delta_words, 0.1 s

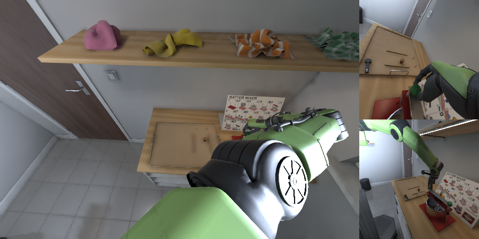R 450 680 411, 0 100 -1, -80 0 60, 4, tips 4 35 124, 27 62 126, 6 45 69, -10 41 61. Base. Head -41 53. Camera 875, 0 80 61, 100 0 0

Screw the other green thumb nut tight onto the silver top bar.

R right 1 near 1 tipaway 0 close 4t513509496i494487494m500500499r500500500 B500500500 E500500
